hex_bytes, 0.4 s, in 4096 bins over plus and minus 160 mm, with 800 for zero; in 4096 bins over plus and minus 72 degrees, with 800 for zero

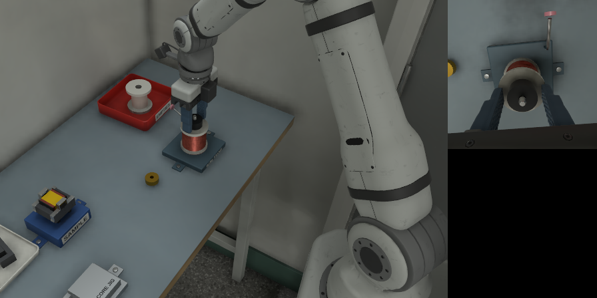R -27 725 833, 0 100 0, 51 0 86, 47. Base. Camera 821, 4 70 72, 100 -5 0

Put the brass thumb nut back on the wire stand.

8017FF7B0800800800873800800800
